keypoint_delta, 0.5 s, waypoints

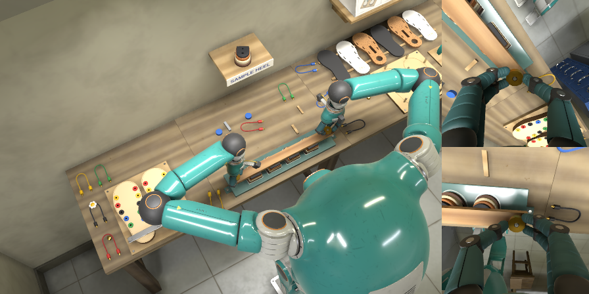R 309 1386 792, 0 100 0, 82 0 57, 22, tips 0 -20 145, 12 18 147, -12 19 146. L -25 1386 615, 0 100 1, -24 1 -97, 20, tips 0 20 145, 12 -17 146, -12 -17 146. Base. Camera 1475, -5 88 47, 100 6 0

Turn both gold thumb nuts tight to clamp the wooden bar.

R500500499486499497513499505t500495500i500507499m500506500 L499499500479501499525501500t500506500i500494500m500493500 B500500500
